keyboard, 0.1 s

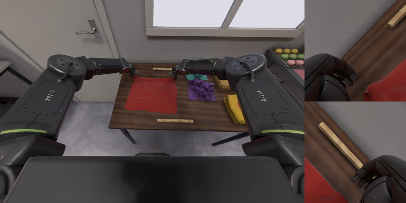R 165 554 574, -1 100 7, -10 -7 99, 50, tips 13 8 104, 18 70 106, 3 70 106, -11 71 102, -23 73 92. L -147 553 585, 0 100 7, -12 7 -99, 50, tips 12 -8 105, 18 -71 105, 4 -71 105, -11 -71 102, -23 -73 92. Base. Head 0 58. Camera 1368, 0 85 53, 100 0 0

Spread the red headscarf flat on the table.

R> r1 s1 L> r1 x1
